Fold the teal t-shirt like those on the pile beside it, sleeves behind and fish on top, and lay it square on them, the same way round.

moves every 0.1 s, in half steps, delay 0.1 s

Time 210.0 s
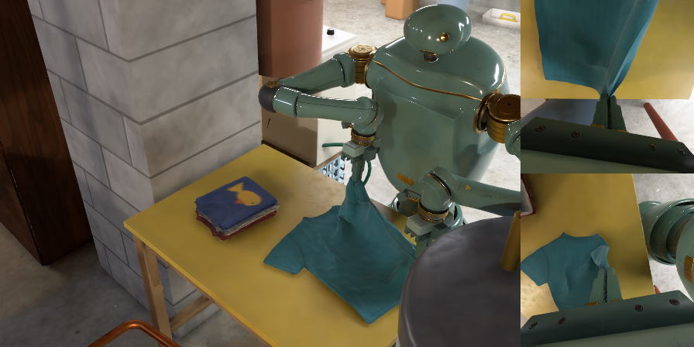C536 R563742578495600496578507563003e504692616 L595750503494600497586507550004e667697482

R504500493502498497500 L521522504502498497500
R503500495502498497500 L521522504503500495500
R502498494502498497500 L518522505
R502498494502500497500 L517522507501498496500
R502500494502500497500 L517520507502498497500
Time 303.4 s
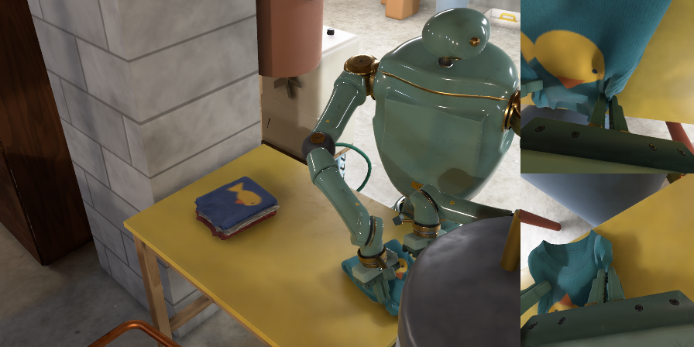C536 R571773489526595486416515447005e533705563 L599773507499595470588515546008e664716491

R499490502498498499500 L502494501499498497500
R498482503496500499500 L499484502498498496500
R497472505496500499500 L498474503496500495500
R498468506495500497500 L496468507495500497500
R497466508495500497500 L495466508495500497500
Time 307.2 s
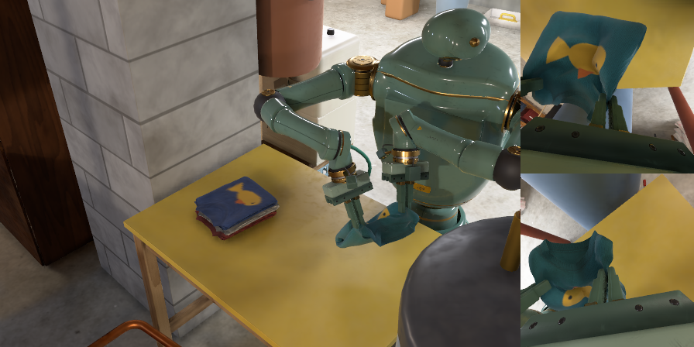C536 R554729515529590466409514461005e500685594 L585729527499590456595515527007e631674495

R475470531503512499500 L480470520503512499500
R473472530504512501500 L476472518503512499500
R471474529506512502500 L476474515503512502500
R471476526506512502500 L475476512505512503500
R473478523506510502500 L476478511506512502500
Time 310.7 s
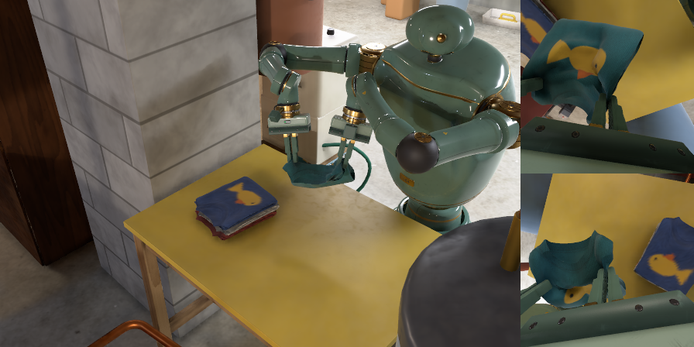C536 R514718575506593462404516525005e508678667 L546718566475593472593515466007e578674512

B499504440
B500503450
R501500498502500501500 B499502461
B499501474
B500501488
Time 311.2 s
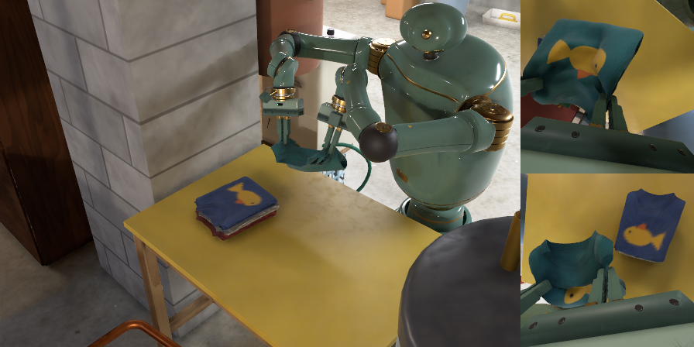C536 R511718596499593462410515540005e520678687 L541718582471593477586515451007e563674523

hold
hold
R502498501
hold
hold
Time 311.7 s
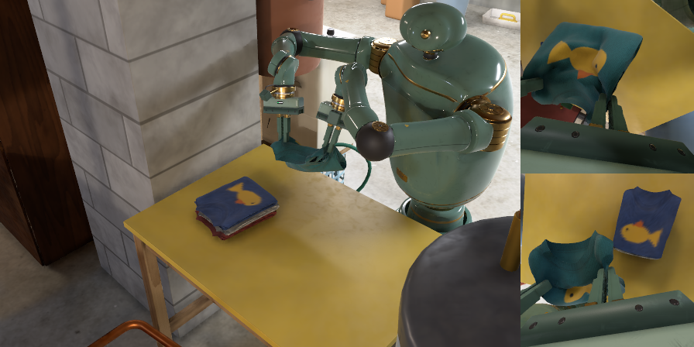C536 R511718596498593463410515541005e521678688 L541718582470593477585515450007e563674523

hold
hold
hold
hold
hold
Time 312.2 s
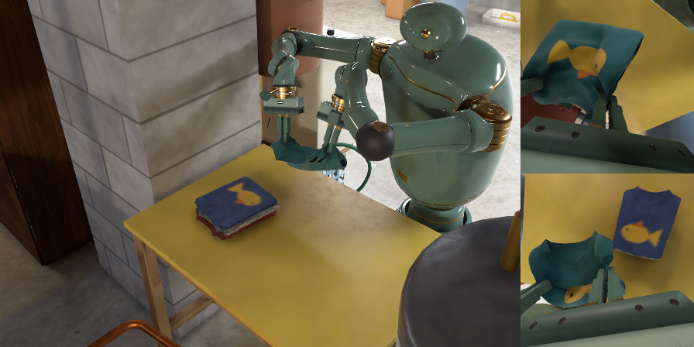C536 R511718596499593463410515541005e521678688 L541718582470593477585515450007e563674523

hold
hold
hold
hold
hold
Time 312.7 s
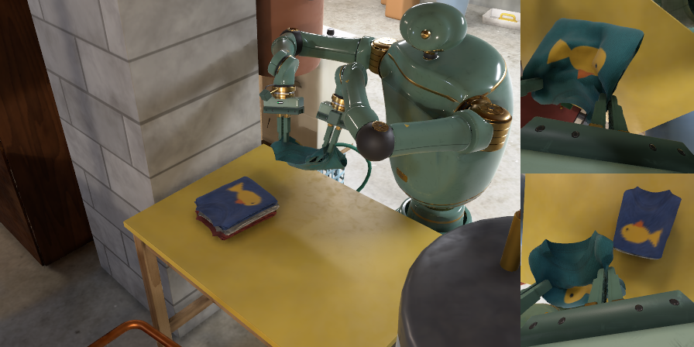C536 R511718596499593463410515541005e521678688 L541718582470593477585515450007e563674523

hold
hold
R492498504502504501500 L490500501501506498500
R483498511503508499500 L479500503501510498500
R477500513503510499500 L472500503503510499500
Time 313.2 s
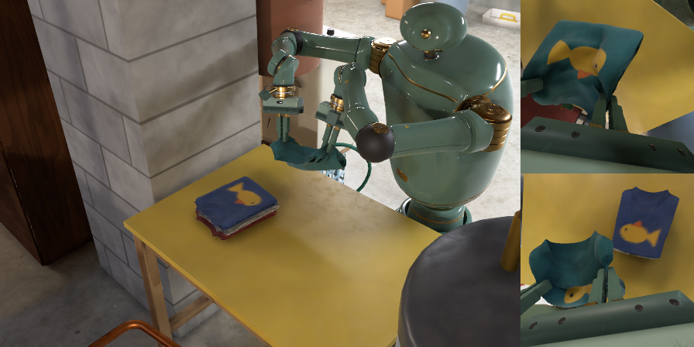C536 R509718597498593464411515543005e521678688 L538718582471593479584514447007e562677523

R475500512503510499500 L471500505503510499500
R475500512503510499500 L469500504503510499500e501512496
R474500514504510498500 L469500504503510499500
R473500516503512499500 L469500504503510499500
R472500513503512499500 L466502504503512499500
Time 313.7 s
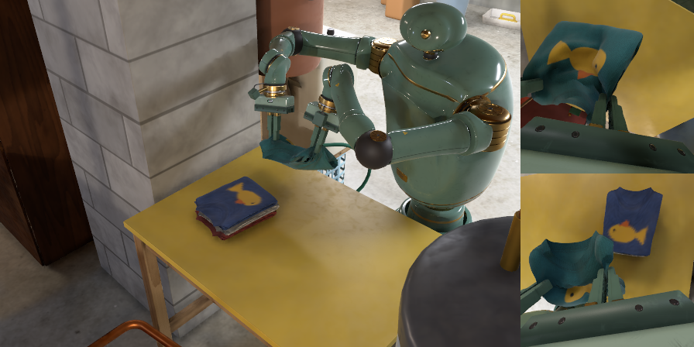C536 R502719601496594466416515552005e521677689 L530719583470594484579515440007e562681523

R472500513503510499500 L465502503503512499500
R472502513501510498500 L466502501503510499500
R471502512501512498500 L466502501503510499500
R472502510503512499500 L466504501500510500500
R475504510502510501500 L466504501500510500500
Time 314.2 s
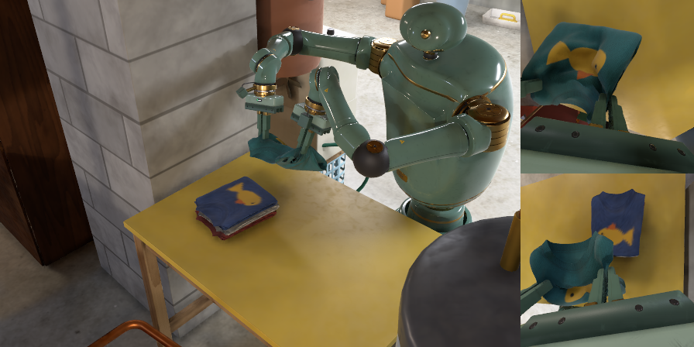C536 R494719604494595468422515560005e521677689 L520720583470595488573514433007e562689525

R475504510500510500500 L468504501502510501500
R475506510500510500500 L469504499502510501500e500516507
R477506506502510501500 L469506499502510501500e500514507
R478506505502510501500 L469506499500510500500e500518512
R478506505500508500500 L472506499500510500500
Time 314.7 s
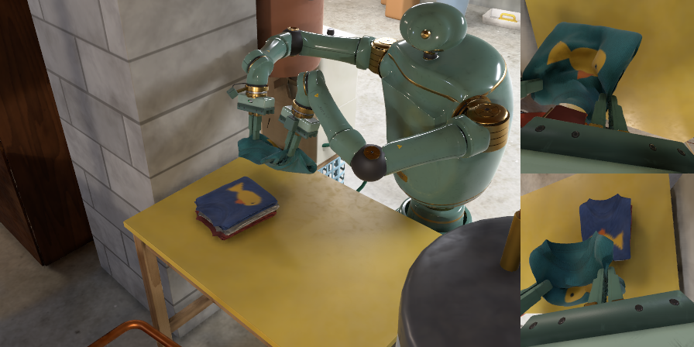C536 R487721605491595470428515567005e521678688 L511721583470595492567515427007e561694528

R479506503500508500500 L472506496502508501500
R482506502500508500500 L474508495501508503500
R483510501500508500500 L477508495499508502500
R484512499500508500500 L480512494499508502500
R486518500499508502500 L480518494499506502500
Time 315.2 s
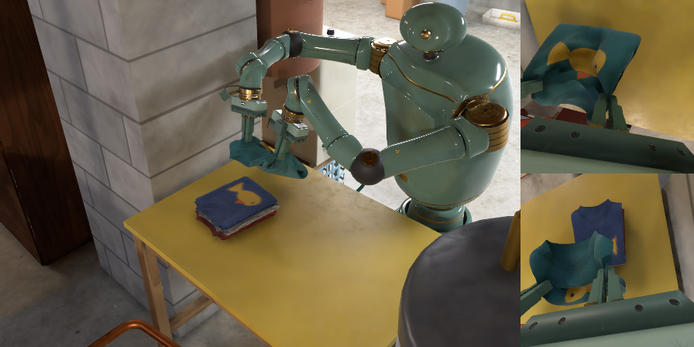C536 R482724606490595470432515572005e520679686 L504724582469595494561515422007e562699531

R487522498498506503500 L480524494499506502500
R487524498498506503500 L483526493498506503500
R488526497 L484526495499506504500
R491524496498504503500 L486524493498504503500
R491524496 L488522492498502503500
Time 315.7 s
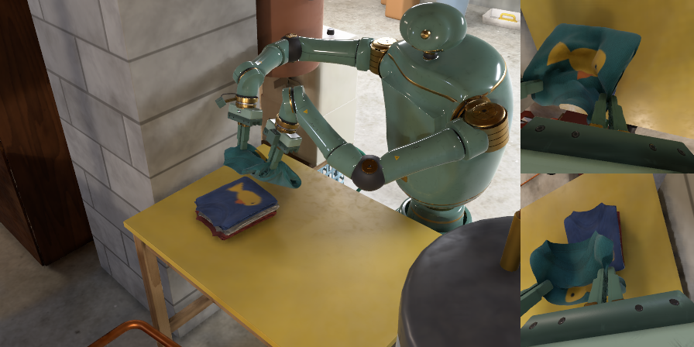C536 R478731605486594469436515575005e520683686 L499731580467594494557515419007e563705533

R491520496498502503500 L492520495498500503500
R490518493498500503500 L493518493497500505500
R493516493497500505500 L493516493
R493512493497500505500 L493514493498500503500
R498506496 L495508497498500503500
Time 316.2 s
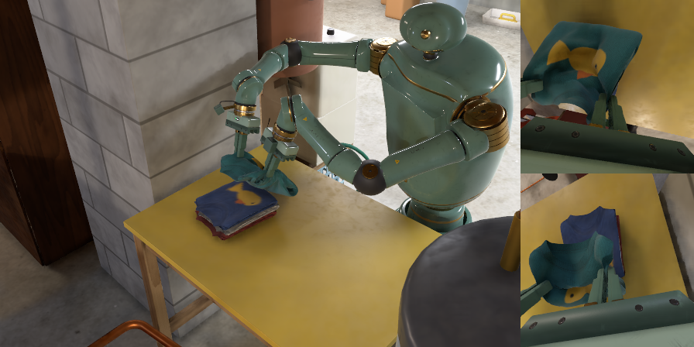C536 R475736603483593467436515575005e520687685 L497736578465593492556515419007e564708533

hold
hold
hold
L503498499
hold
R503500499
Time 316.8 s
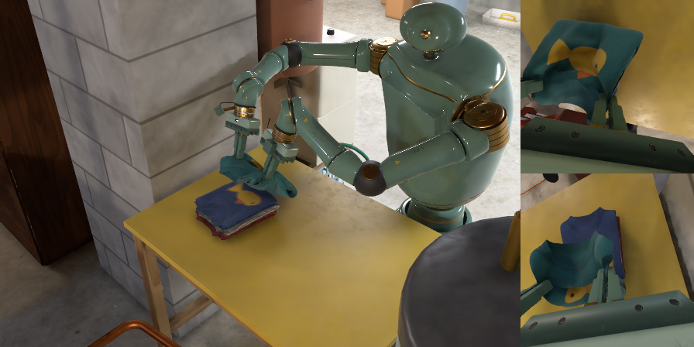C536 R475736603483593467435515575005e520687685 L497736578464593492556515419007e564708533

hold
hold
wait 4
R498502499 L500504500
R494508498499498502500 L497510501
R492512497499496502500 L496512499499498502500
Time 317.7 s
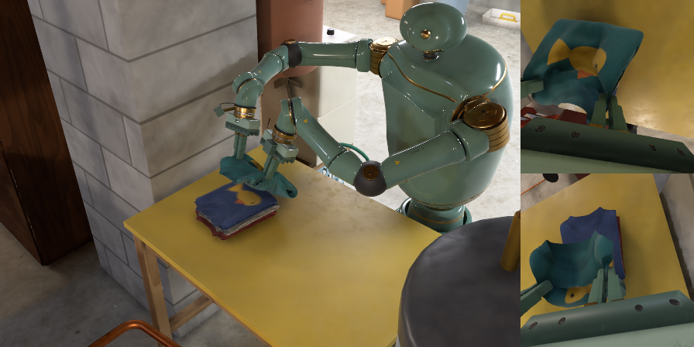C536 R475737603483593467435515575005e520687685 L496738578464593491556515419007e564709533

R492512497498496503500 L496512499498496503500
R493512496 L496512499
R493514496498498503500 L495514497498498503500
R490514493 L493512496
R489512495496500502500 L492512495498500503500
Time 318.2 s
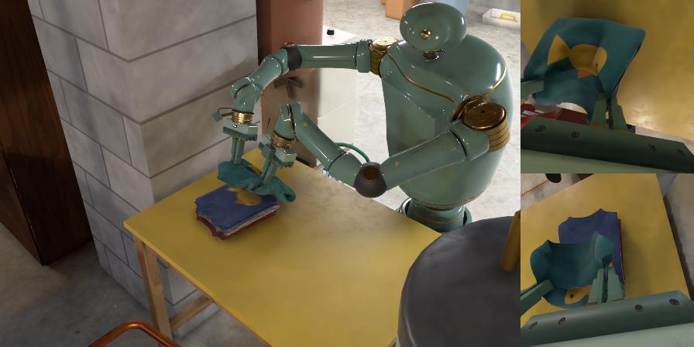C536 R472741602482592465433514572005e519690683 L494741577462592489558515420007e565710534

R490510493496500502500 L490510493498500503500
R489510491497500505500 L489510491498500503500
R486508488497500505500 L486510488497500505500
R484508487497500505500 L487510487497500505500
R486508488497500505500 L486510488497500505500
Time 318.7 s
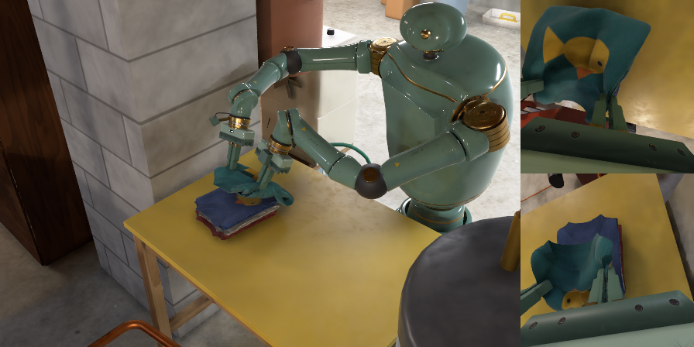C536 R469744599479590462432515572005e519692681 L491744574459590487558515420007e565711533

R484510487 L484510487
R485510486498502503500 L484508487498500503500
R485508486 L485508486
R484508487 L485510486
R486510488 L484510487
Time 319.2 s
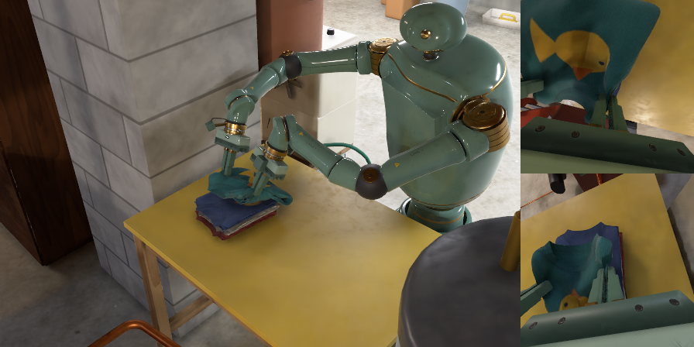C536 R465747595477589461432514572005e518695677 L487747571457589485558514420007e565711533

R486512488 L486510488
R486510488500500500500 L486510488
R486510488 L486510488500500500500
R486510488501500498500 L486510488501500498500
R486510488 L488510490
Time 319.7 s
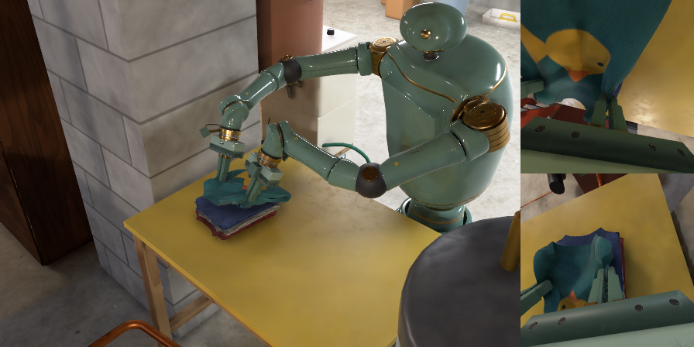C536 R461751592478589461432515572005e518696670 L482751568458589485558514420007e565711534

R486508488503500499500 L488510490503500499500
R488510490503500499500 L488510490
R489510491502500497500 L488510490502500497500
R489510491502500497500 L489510491503500495500
R488508492505502496500 L491510492503502495500
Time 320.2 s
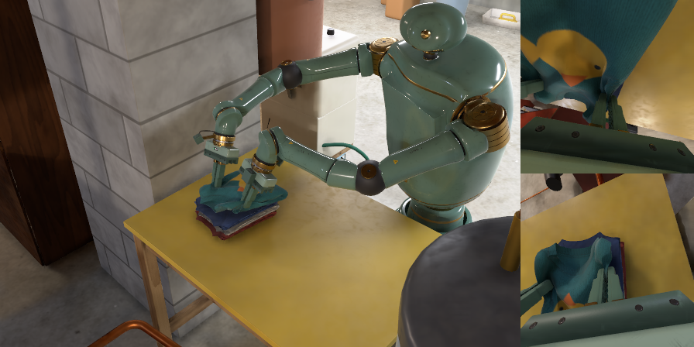C536 R457754589480591463432515572005e517697663 L479754565460591488558514420007e564709536

R491508492505502496500 L491510492505500496500
R493510493505500496500 L493508493505500496500
R492510495506500494500 L493508493503500495500
R492508495 L494510494503500495500
R496504495502500497500
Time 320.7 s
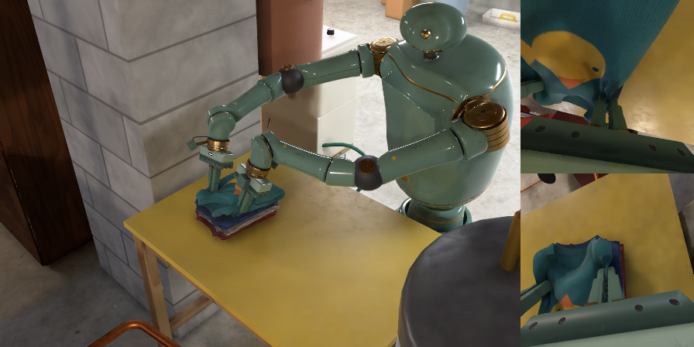C536 R455756587484593467433515573005e518696653 L477756563465593492559515420007e563708539

hold
hold
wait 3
R498500499
hold
hold
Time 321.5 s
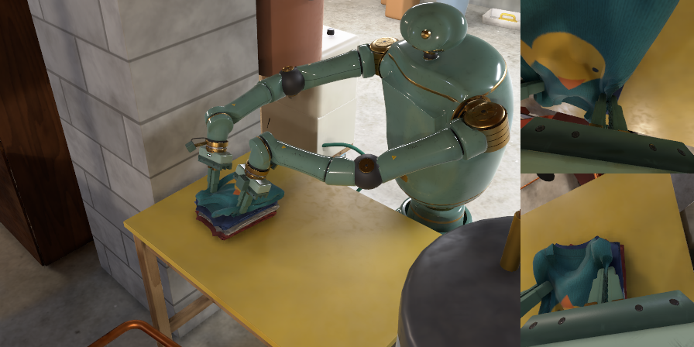C536 R454756587485593467433515573005e518696651 L477756563465593492559515420007e563707539

hold
R497498501 L497502493499500497500
R494498501503502499500 L495502489501500496500
R494496501 L495502489
R496496499504502498500 L498500492501500498500
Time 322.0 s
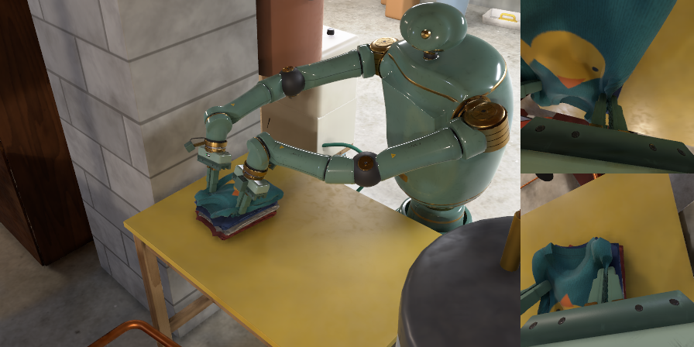C536 R454756587486594468434515573005e518696649 L476756562467594493559515421007e562706540

R497496501 L500498493501500498500
R498496499502500497500 L500500493501500498500
R497498501 L499500494499500497500
R496500499501502498500 L499500494499502497500
R496502499504502498500 L499502494502502497500
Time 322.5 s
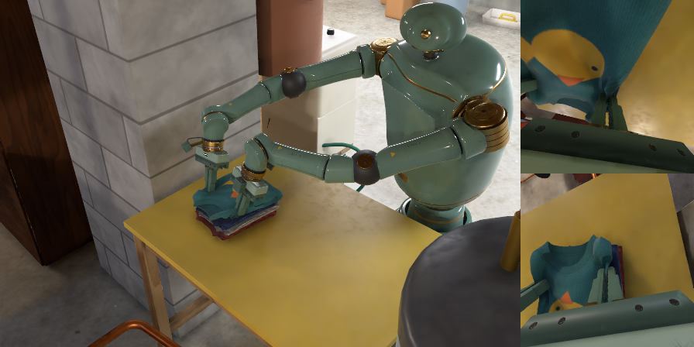C536 R453756587488595470435515574005e519695645 L476756561469595494559514420007e562705541

R496502499 L500504493
R496502499503500499500 L500504493501500498500
R497502501501502498500 L500504493501500498500
hold
R498500499 L501504496
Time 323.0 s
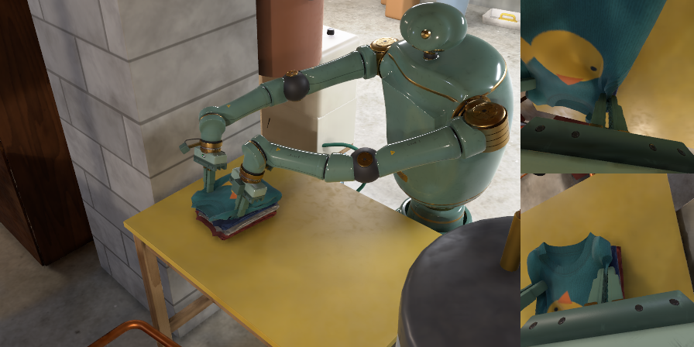C536 R452756587489595472436515575005e520694638 L475756560470595497559516420007e561704541

hold
hold
R500500500501498498510 L503504495498500499510
R500500500500498500517 L504504493496500499515
R497496501498500503500 L505502492493500503500
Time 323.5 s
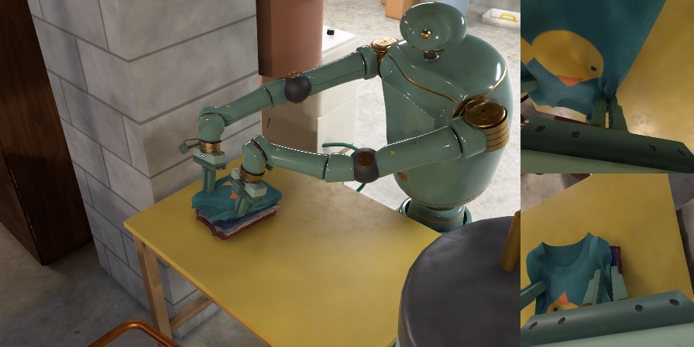C536 R452756587490595472435515574022e521694635 L476757559471596496559515420022e562704541

R495494508496500507508 L506496494494500506508
R493494510494500506500 L509494494494500506500
R495494508494500506506 L510494492495500508506
R496494507494500506500 L507494493496500507500
R497492508497500505504 L507492493497500505504
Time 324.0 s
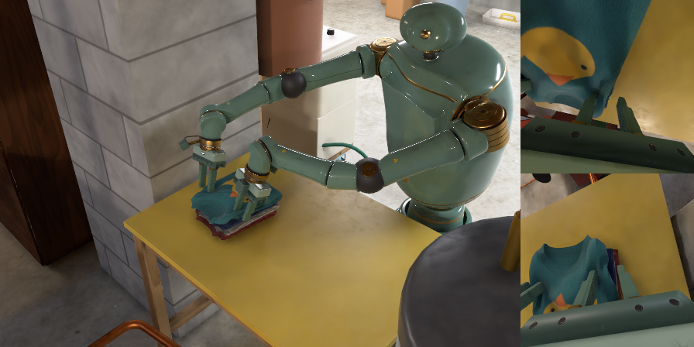C536 R450755589485593468434515574036e518695647 L478755557465593491558514420036e564708534

R498488506 L508488496
R498482506499500502500 L507484497
R501474506 L506476499
R503468507500500500504 L507468500498500499504
R504460508501500498500 L509460501501500498500
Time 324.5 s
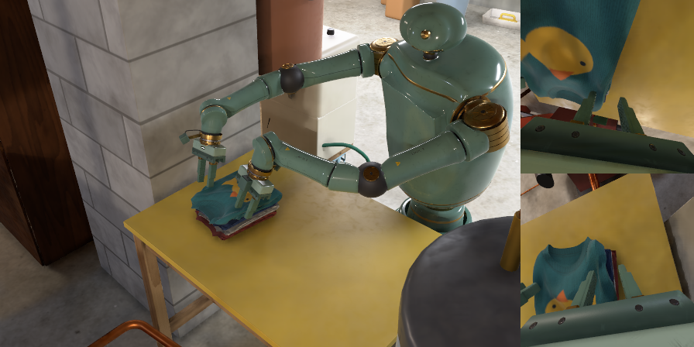C536 R449750591483593467434514574044e517693652 L479750556464593490558514419044e564708531

R509454508502500497500 L511454505502500497500
R511450512504500493500 L513450509504500493500
R515448514505500492500 L517448514505500492500
R520448518505500492500 L522448514505500492500
R522454517504500493500 L523452515504500493500
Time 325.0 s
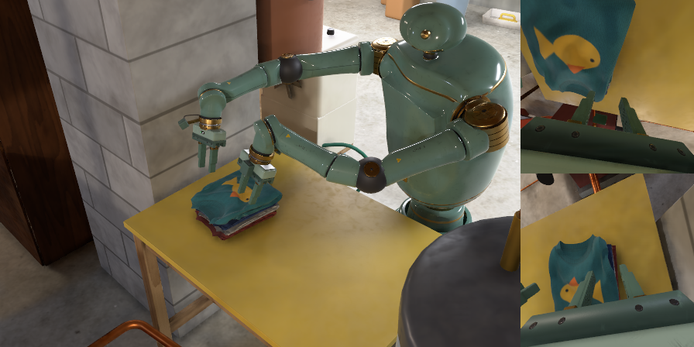C536 R453737594488595470435515574044e516685655 L483738559469595494558514420044e563703530

R516472513503500495500 L515470510
R507488504 L507488504501500498500
hold
hold
hold
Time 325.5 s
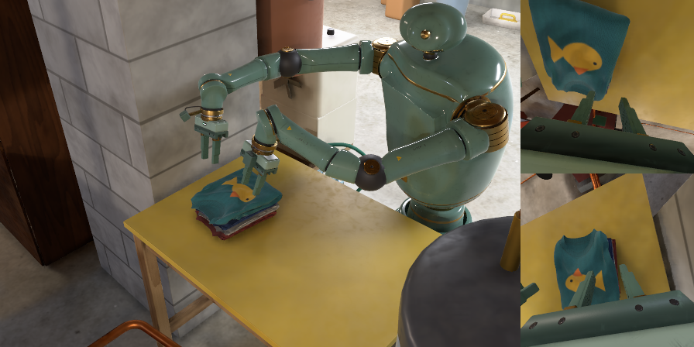C536 R454733596490595472435516575044e516682657 L485734560471595495559514420044e563702530

hold
hold
R502498501
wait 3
R512494500500498500500 L514494500500498500500
R524488499500496500500 L528490501500496500500
R533484500500494500500 L538486501500494500500
R538484501500492500500 L542484499500494500500
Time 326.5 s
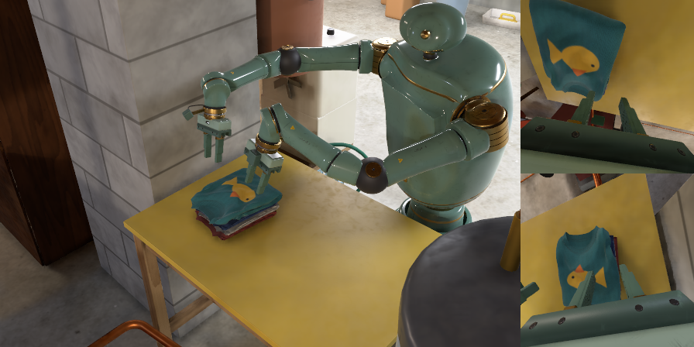C536 R459732596491595472433515573044e516682661 L490732560471595494560514422044e564703526

R540484500500492500500 L546484499501494498500
R545484501500492500500 L549484501501492498500
R548482500500490500500 L554482502501490498500
R550482500500490500500 L558480500500490500500
R553482499501490498500 L562480500498492499500
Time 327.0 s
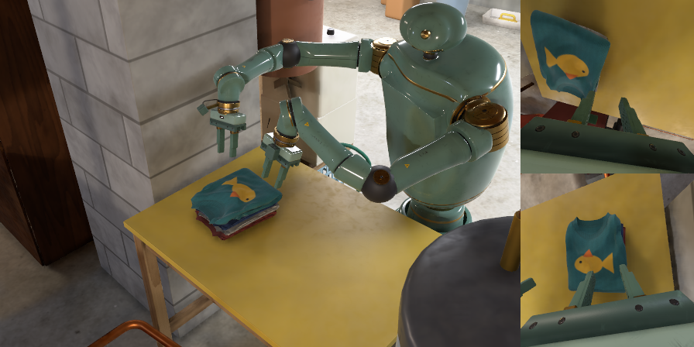C536 R470727596492595471427514567044e516680671 L503728561471595493566515426044e567702517

R555482500499490497500 L562482500499492497500
R555482500498490499500 L564482501501490498500
R555482500500488500500 L564482501501490498500
R555484500501488498500 L567482501499490497500
R557486501501490498500 L567484501499490497500
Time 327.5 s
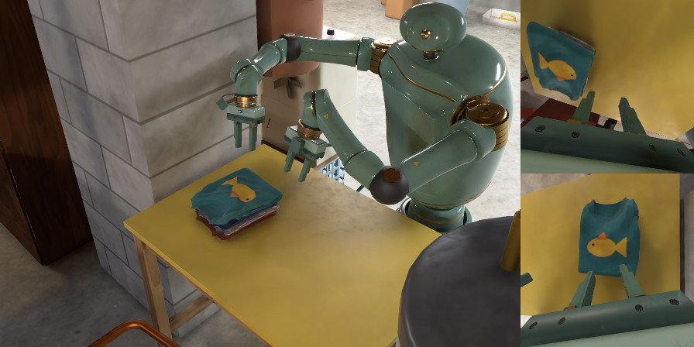C536 R485723596496596471421515560044e518678677 L519724561471595490572515432044e570694507

R555486500500490500500 L564486501499490497500e512466474
R555486500498490499500 L562486500501490498500e511468479
R553488499499490497500 L561488502501490498500e510466481
R550490500501490498500 L559490501501490498500e509464482
R548490500500490500500 L557490501499492497500e508466488
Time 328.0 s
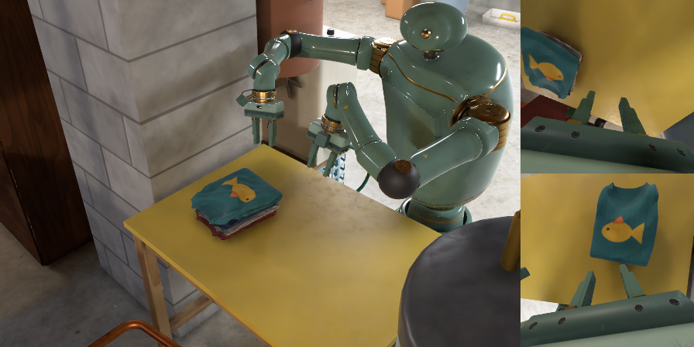C536 R499720596498596470416515553044e519676682 L535721561472595488578515439044e574685501

R547492502500490500500 L555492500499492497500
R543494500501492498500 L549492501500492500500
R539496499501492498500 L545494501500492500500
R534498499 L539496499499494497500
R528498501500494500500 L533498500499496497500
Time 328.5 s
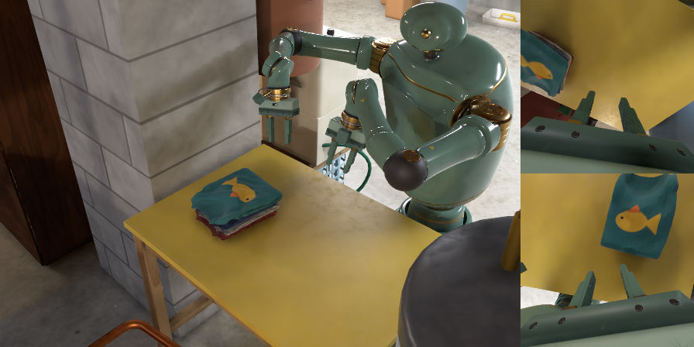C536 R509719596500596471413515546044e519676683 L548719561474595486582514444044e576678499

R516498501 L521498502
hold
hold
hold
hold
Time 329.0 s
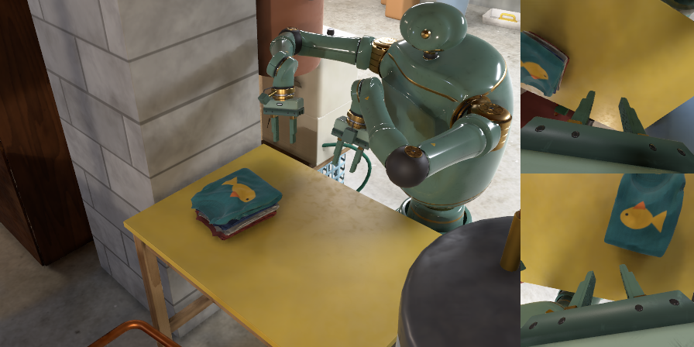C536 R511719596501596471412515545044e519676684 L550719561474596486582514445044e576676499

hold
hold
hold
hold
hold
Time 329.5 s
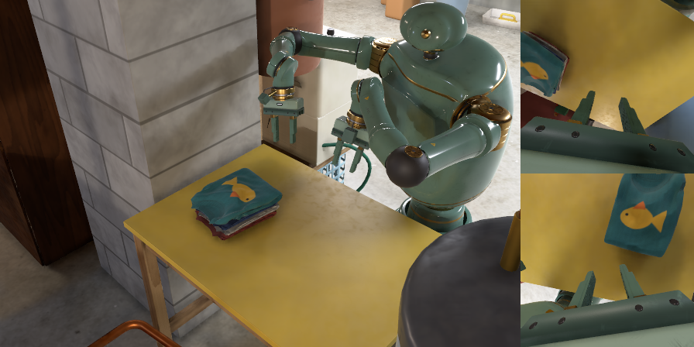C536 R511719596501596471412515545044e519676683 L550719561474596486582514445044e576676499

hold
